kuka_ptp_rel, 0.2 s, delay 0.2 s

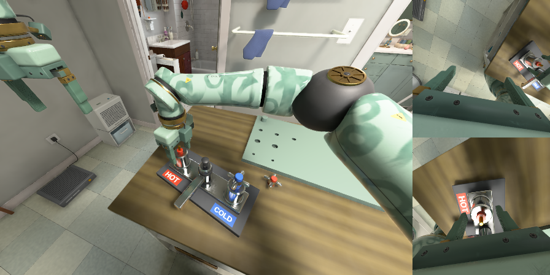R joints 113 -10 -99 72 -107 100 -16, 465 115 101, 1 -1 -100, 91 -43 1, 64. L joints 150 64 -115 103 164 -134 87, 436 369 272, 0 0 -100, 0 -100 0, 110. Torso joints 261. Base. Camera 181 7 441, 73 6 -69, 8 -100 0

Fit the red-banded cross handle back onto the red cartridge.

R: PTP_REL {A1 2.47, A2 0.30, A3 0.85, A4 -0.58, A5 1.21, A6 2.01, A7 -1.96}
